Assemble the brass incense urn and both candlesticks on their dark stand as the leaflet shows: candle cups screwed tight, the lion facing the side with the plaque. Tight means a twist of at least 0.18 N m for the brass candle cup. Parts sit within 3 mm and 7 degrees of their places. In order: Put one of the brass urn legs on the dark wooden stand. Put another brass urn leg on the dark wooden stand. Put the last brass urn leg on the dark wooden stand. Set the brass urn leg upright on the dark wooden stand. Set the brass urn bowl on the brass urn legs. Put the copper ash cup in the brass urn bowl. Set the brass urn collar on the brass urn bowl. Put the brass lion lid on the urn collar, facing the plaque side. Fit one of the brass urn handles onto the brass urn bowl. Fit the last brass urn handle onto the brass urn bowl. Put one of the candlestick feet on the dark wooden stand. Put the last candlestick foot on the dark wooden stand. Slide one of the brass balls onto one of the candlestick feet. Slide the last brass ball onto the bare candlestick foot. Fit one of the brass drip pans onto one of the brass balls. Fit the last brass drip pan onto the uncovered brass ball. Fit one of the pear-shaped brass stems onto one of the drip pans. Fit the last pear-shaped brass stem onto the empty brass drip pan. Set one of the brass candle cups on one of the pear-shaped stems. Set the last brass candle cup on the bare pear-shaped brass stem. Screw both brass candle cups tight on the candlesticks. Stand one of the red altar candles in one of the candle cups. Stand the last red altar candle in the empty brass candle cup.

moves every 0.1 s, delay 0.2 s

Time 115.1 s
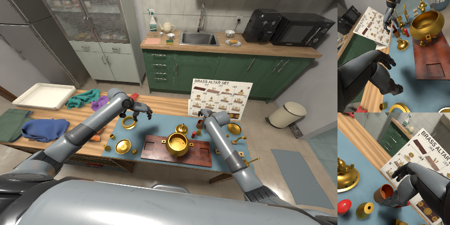C553 R560667361499600509487491599067t517505624i527588625m506588625r487540567e578618245 L453649355488599494408487463063t516493623i527414625m506414625r484413621e396597271

L461510535500500502500
L466509530500500502500
L473507524500500502500
L481504517
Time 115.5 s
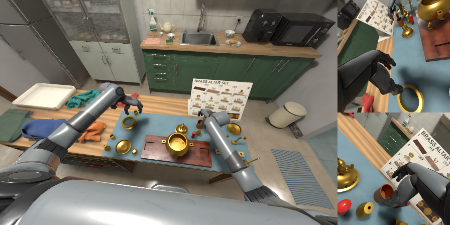C553 R560667361499600508487491599067t517505624i527588625m506588625r487540567e578618245 L438653368486599493408484463063t516493623i527414625m506414625r484413621e399594280

L489502510
hold
hold
hold
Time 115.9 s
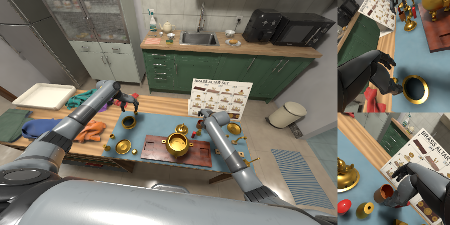C553 R560667361499600508487492599067t517505624i527588625m506588625r487540567e578618245 L433654373485599493408483463063t516493623i527414625m506414625r484413621e401592284

hold
hold
R500504500
R500508500
R499513500
